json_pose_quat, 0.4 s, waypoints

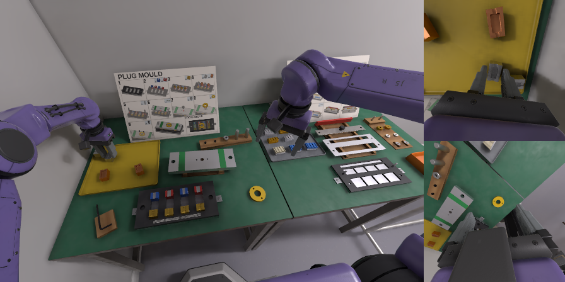R 421 -255 220, 0 0 -100, -65 -76 0, 94. L 625 336 36, -9 1 -100, 19 98 0, 33. Base. Camera 129 -13 596, 66 -11 -74, -17 -99 0
{"right": {"position": [0.421, -0.255, 0.220], "rotation": [0.000, -0.939, 0.344, -0.002], "gripper": 0.094}, "left": {"position": [0.625, 0.336, 0.036], "rotation": [0.043, -0.095, -0.995, -0.003], "gripper": 0.033}, "base": [0.000, 0.000, 0.000]}

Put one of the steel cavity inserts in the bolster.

{"right": {"position": [0.420, -0.255, 0.221], "rotation": [-0.002, -0.939, 0.343, 0.001]}, "left": {"position": [0.625, 0.336, 0.031], "rotation": [0.042, -0.096, -0.995, -0.003]}}
